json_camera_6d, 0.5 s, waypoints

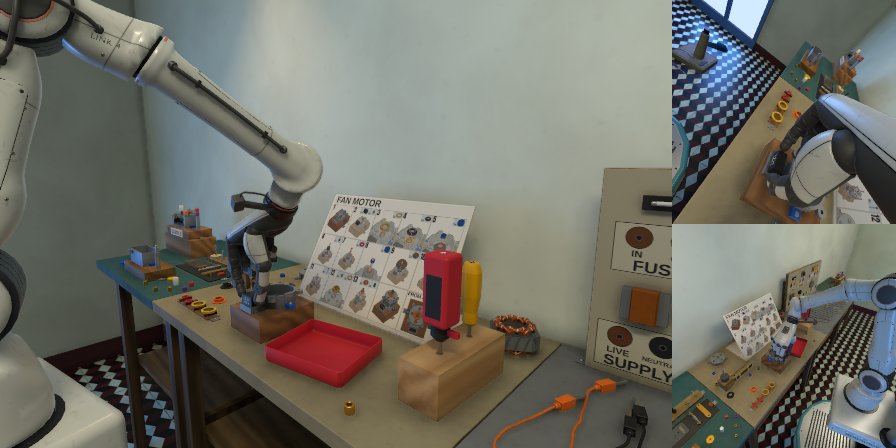R -178 141 821, -1 99 17, -70 -13 71, 25, tips 21 35 176, 22 99 178, 9 62 105, -14 57 93, -30 55 84. Base. Camera 366, -1 -99 -17
{"arm": {"position": [-0.178, 0.141, 0.821], "rotation": [-0.719, 0.109, -0.687, -0.695, -0.126, 0.708], "gripper": 0.025, "thumb": [0.021, 0.035, 0.176], "index": [0.022, 0.099, 0.178], "middle": [0.009, 0.062, 0.105], "ring": [-0.014, 0.057, 0.093], "little": [-0.030, 0.055, 0.084]}, "base": [0.000, 0.000, 0.000]}

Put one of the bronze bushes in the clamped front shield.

{"arm": {"position": [-0.155, 0.107, 0.783], "rotation": [-0.832, 0.088, -0.547, -0.554, -0.147, 0.819], "gripper": 0.003, "thumb": [0.021, 0.044, 0.176], "index": [0.022, 0.088, 0.178], "middle": [0.009, 0.062, 0.106], "ring": [-0.015, 0.057, 0.094], "little": [-0.030, 0.055, 0.085]}, "base": [0.000, 0.000, 0.000]}
